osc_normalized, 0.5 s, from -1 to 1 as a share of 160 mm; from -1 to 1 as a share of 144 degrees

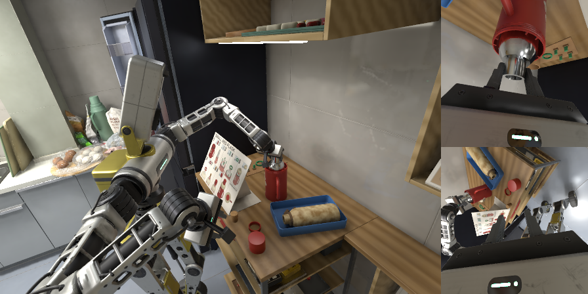R 344 -240 1167, 21 55 -81, -29 -76 -59, 42. L 546 295 1054, 32 56 -76, -87 50 0, 42. Base. Camera 453 -672 1630, -16 88 -46, 99 11 -12

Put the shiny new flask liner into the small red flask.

[0.000, 0.000, 0.000, 0.000, 0.000, 0.000, 0.25, 0.002, 0.001, -0.010, 0.000, 0.000, 0.000, -0.05, 0.000, 0.000, 0.000]
